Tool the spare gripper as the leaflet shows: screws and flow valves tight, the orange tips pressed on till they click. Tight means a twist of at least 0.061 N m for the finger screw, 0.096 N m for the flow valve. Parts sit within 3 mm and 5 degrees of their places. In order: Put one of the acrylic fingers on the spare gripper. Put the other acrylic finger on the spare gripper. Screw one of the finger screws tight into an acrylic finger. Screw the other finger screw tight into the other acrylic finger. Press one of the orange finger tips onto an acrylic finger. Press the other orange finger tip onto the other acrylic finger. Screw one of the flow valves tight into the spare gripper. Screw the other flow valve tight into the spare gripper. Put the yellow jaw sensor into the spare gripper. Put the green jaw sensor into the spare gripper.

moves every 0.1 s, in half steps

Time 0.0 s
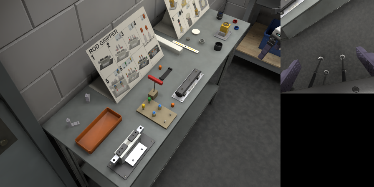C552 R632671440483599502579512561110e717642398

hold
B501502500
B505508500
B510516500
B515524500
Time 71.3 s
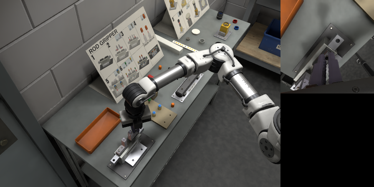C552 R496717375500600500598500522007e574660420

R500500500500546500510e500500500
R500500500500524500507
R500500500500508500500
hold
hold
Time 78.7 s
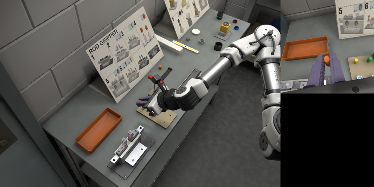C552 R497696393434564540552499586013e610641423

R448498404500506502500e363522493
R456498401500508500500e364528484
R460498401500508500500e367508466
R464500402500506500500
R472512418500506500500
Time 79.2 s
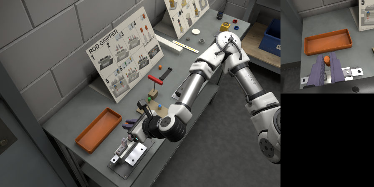C552 R487695369437563544557499582013e574644416

R479524441
R488528471
R495526490500500500500
R500518498
hold
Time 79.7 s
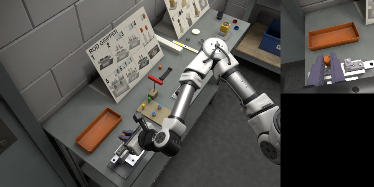C552 R484701361437563546558499581013e563647411

hold
hold
R502502502
R502506500
R502508500
R500508500
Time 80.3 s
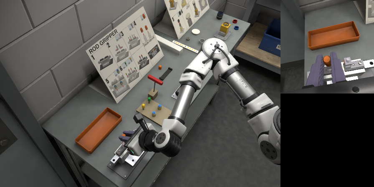C552 R484702361437563546558499581015e563647412

R500510500
R500510500
R502512500
R502514500
R502516500
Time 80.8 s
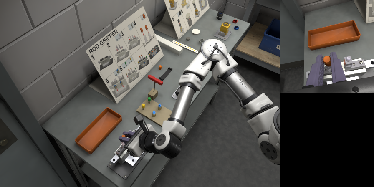C552 R484704361437563546558499581015e563648412

R502516500
R502518500
R502520500
hold
hold
R502508500
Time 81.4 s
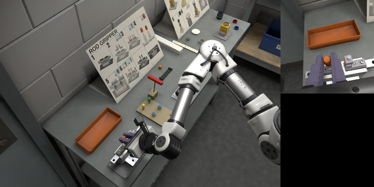C552 R484706361436562546558499581015e562649412

R502504500
R502500500
R502498500
R502496500
hold
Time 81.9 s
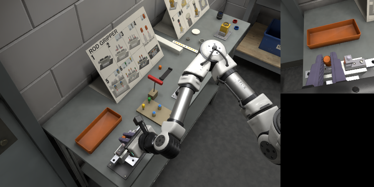C552 R484706361437563545558499581015e562649412

hold
R502498500500502500510
hold
hold
hold
hold
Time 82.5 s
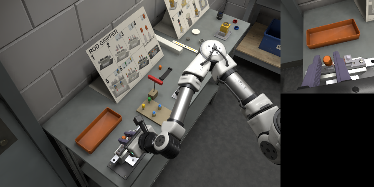C552 R484705361438563546559499581025e562649412

hold
hold
hold
R500488500
R500474504
R505458518e527472506
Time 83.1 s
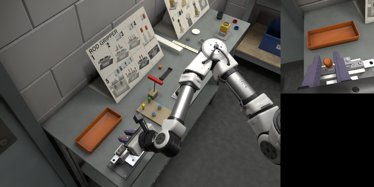C552 R484702362438564546559499581025e563648412

R513450535500502502513
R523468564500504502500
R531494590500506500500
R534506604502508500500
R534508606502508502500
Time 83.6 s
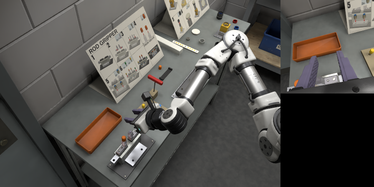C552 R492697382440563549563499578038e582645420

R534508604502508502500
R536508604500508502500e600506520
R536508606500508500500
R536508606502508500500
R534508606502508502500
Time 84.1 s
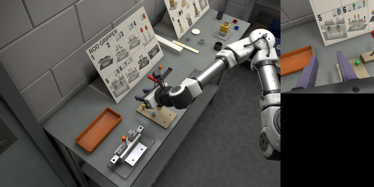C552 R501699410443562554568499573038e608647425

R536508604500508502500e582508498
R536506604500508500500
R536506604502508500500
R536508604502508502500
R536510606502508502500e558512492
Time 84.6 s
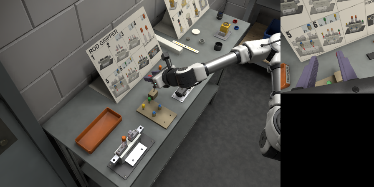C552 R511701438446561559573499568038e628651423

R536508606502506500500e547502488
R534506604500506500500
R536508604500508500500
R536508604502508502500
R536510602502508502500e524508494
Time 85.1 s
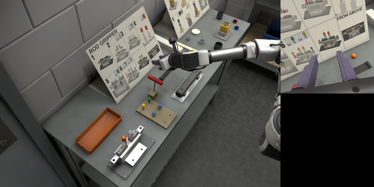C552 R520703463450560562577499564038e638653421

R534514600502508502500
R531532588502510500500
R526552574500512500500
R518572547500512502500e497552508
R510582523502510502500e493560509
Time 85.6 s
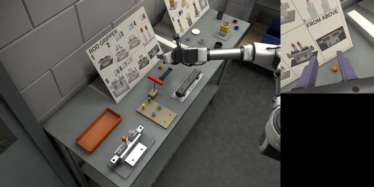C552 R528716484455559567583500555038e639661422

R503584508502510502500e489568509
R500578502502510500500
R500562498502506500500
R502540500502504500500
R502518500
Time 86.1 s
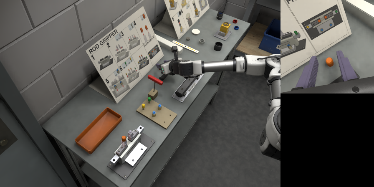C552 R529732485459558571586499550038e637676423

hold
hold
R498506502500500500490
R496514504
R495524508498500502500e490510503
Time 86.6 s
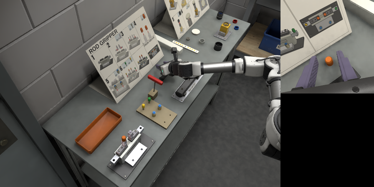C552 R528734486459558571586499550038e636677423

R495530510
R495526510
R496518506
R498510502
hold
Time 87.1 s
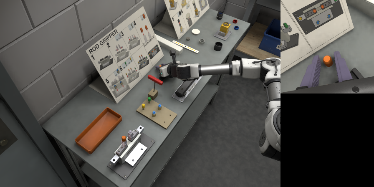C552 R527739488459558571587500550028e634681423

hold
R500500500500500500472
hold
hold
R500502500
hold
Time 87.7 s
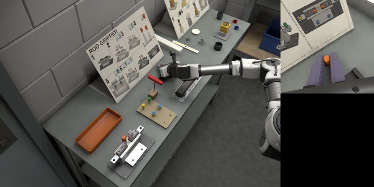C552 R527739488459558571587500550013e634681423

hold
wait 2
R500488500500498500500
R500470500
R500442500500496500500e508454501
R500418500500492500500e512432501
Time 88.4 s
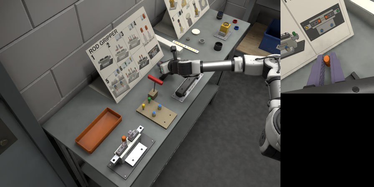C552 R527733488458558570586500552013e635676424

R498400498500490500500e512418497
R495394488500490500500
R487400465500488500500
R481418439500488500500
R473446416500490500500e505456492
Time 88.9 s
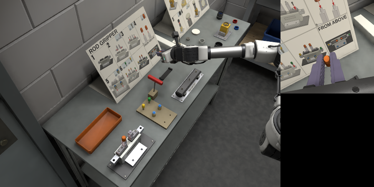C552 R524706478450557565580500561013e639658422

R468470402500490500500
R466484394500492500500
R466488392500492500500e482490505
R466490392500492500500e472486506
R468490392500492500500
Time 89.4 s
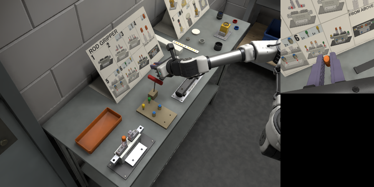C552 R516702453446557562575500566013e636653422

R468492392500490500500
R468490392500490500500e457492509
R468490392498492500500e444486508
R466490392500492498500e435486509
R466490392500492498500e426490508
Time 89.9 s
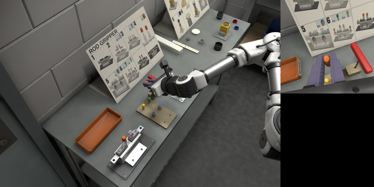C552 R506700421441558557569499572013e623651424

R467490390500492500500e422490506
R467492390500492500500e416488503
R468490392500492500500e409490497
R468490392498492500500e405490491
R468492392498492500500e401490486
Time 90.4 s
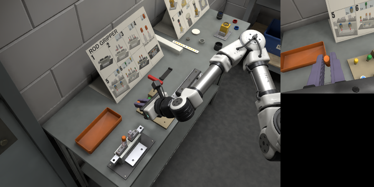C552 R497697392437558552564500577013e600648424

R468492392500490500500
R468492394500490500500
R473504412
R481516435500496500500
R489526467500496500500
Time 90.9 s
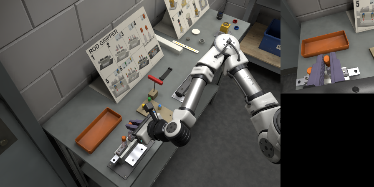C552 R490698370434558548559500581013e575648418

R497528488
R500518500
hold
R500500500
hold
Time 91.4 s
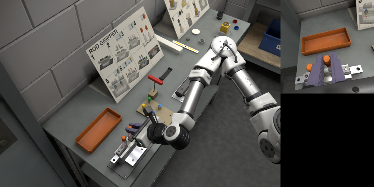C552 R490701369434558548558500581014e573650417

hold
hold
R502504500
R502508500
R502510500
R500510500
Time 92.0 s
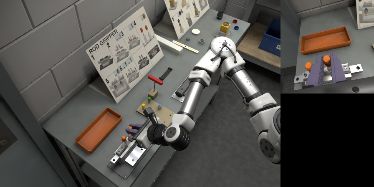C552 R490703369434558548558500581015e573650418

R500510500
R500510500
R500510500500500498500e496496496
R500512500
R502514500
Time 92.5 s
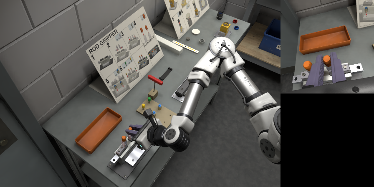C552 R490704369434557548558499581015e572650417

R500516500
R500518500
R500518500
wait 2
R502506500
R502504500
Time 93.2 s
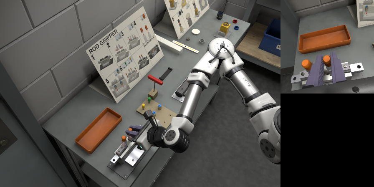C552 R490706369434557548558499581015e571651417

R500500500
R500498500
hold
hold
R502498500500500500510
hold
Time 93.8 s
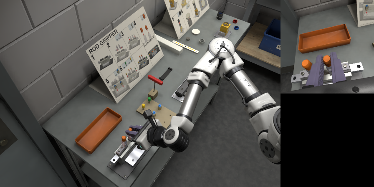C552 R490706369434558548558499581015e572651417

hold
hold
R500502500
hold
hold
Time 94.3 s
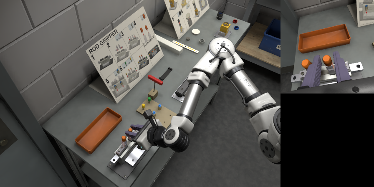C552 R490706369434558548558499581025e572651417

hold
R500488500
R500474502
R507458512498500496500
R516448525495498490509
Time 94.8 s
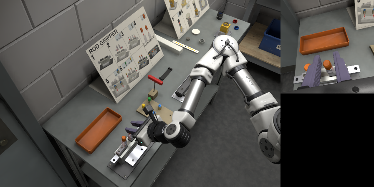C552 R491700371435560547558499581025e574649418

R528466548488494481500
R539492567484492473500
R546506577482492469500
R546508577482492469500
R546506577482492469500
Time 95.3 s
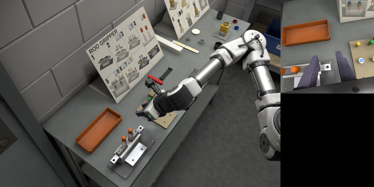C552 R502698389450581532552498585034e600648424

R548506575481492467500
R548514571481492467500
R543524565484492469500
R536544555484492469500
R531562544484492469500
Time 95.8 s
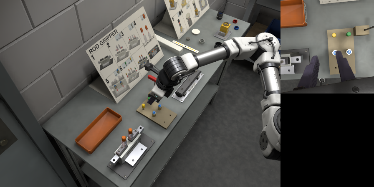C552 R513703404471594516546499589034e614652426

R522578524488494473500
R513584511490496479500
R506584502493496483500
R504578498493496485500
R502558498495496488500
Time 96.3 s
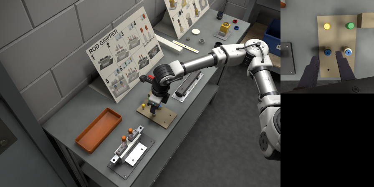C552 R516726407491600504541500591034e609661427

R502536500498498494500
R502518498
hold
hold
hold
R500504500500500500490
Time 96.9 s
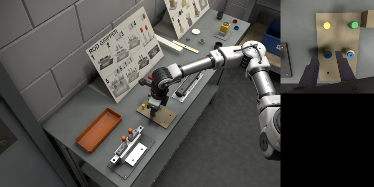C552 R517729407492600504540500592034e608663427

R500512500
R500522500
R500526500
R500522500
R500514500
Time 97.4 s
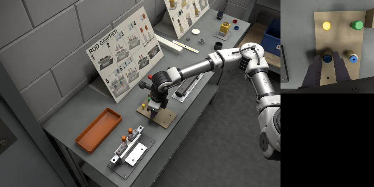C552 R517735407492600504540500592024e607665427

R500506500
R500502500
R500500500500500500476
hold
R500500500
hold
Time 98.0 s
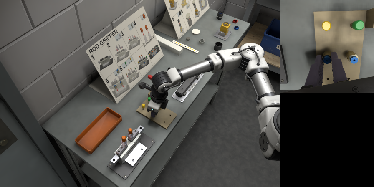C552 R517735407492600504540500592017e607666428

R500502500
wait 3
R500490500
R500474500
R500450500500498500500e506486500
R502436494e502478498
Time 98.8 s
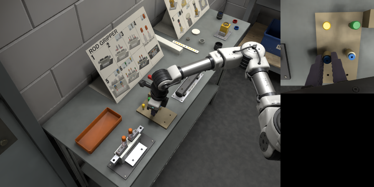C552 R516730407492600503540500592017e608664427

R504436472500498500500e496468496
R503448442500496500500
R505470415
R504490399500496498500
R498500394498496498500
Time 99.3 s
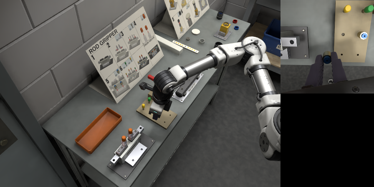C552 R517719391492600504537499593017e603657426

R488500393498496500500
R470500396500496500500
R454500403500496500500
R439502412498496500500
R428502421498494500500
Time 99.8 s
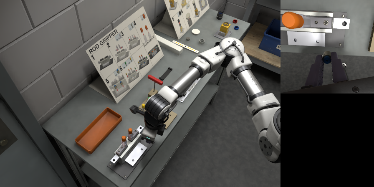C552 R508719364493600503534500594017e580655421

R424504430500494500500
R431510437
R455528459500498500500
R481542481
R496540496
